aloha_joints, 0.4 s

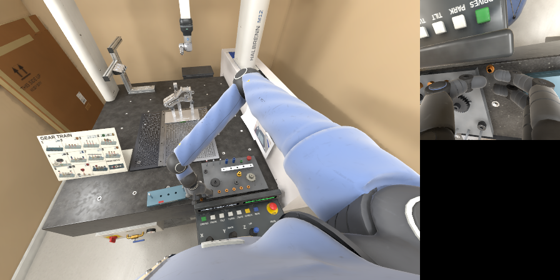R joints 83 12 -128 120 -69 -23 128, 456 -67 12, 1 -18 -98, 34 92 -17, 12, tips 0 -18 158, 15 16 160, -15 16 160. Torso joints 923. Base. Camera 133 -26 874, 63 -19 -75, -28 -96 0
[1.455, 0.217, -2.229, 2.098, -1.211, -0.393, 2.225, 0.08, 0.000, -0.018, 0.158, 0.015, 0.016, 0.160, -0.015, 0.016, 0.160, 0.923, 0.000, 0.000, 0.000]

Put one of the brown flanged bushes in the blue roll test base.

[1.437, 0.203, -2.241, 2.087, -1.217, -0.415, 2.230, 0.09, 0.000, -0.019, 0.158, 0.015, 0.017, 0.160, -0.015, 0.017, 0.160, 0.923, 0.000, 0.000, 0.000]
